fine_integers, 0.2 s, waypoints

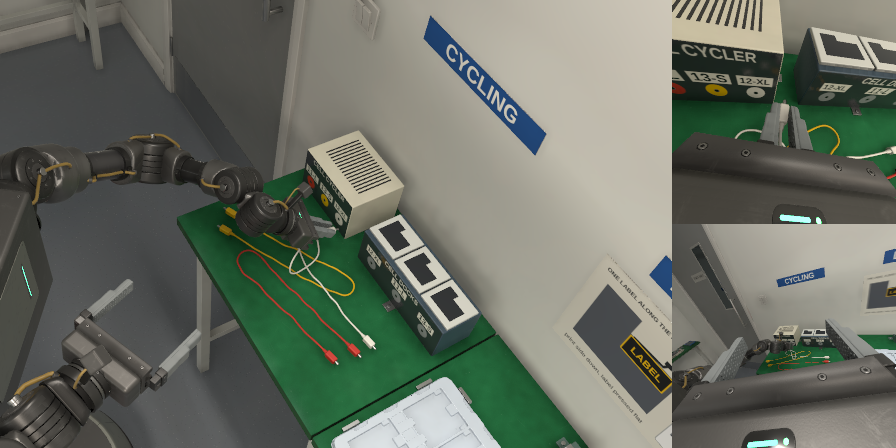R 394 -83 553, 51 85 -7, 85 -52 -4, 110. L 658 450 85, 76 35 -55, 42 -91 0, 13. Base. Camera 529 -609 1486, 8 61 -79, 99 5 14
39351,-8294,55286,-16710,-8955,-15194,11000,65797,45018,8530,-25416,-5530,-13701,1276,0,0,0

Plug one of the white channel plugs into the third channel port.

39361,-8284,55315,-16711,-8954,-15197,11000,64627,48340,6312,-24454,-7255,-13180,26,1,0,-3
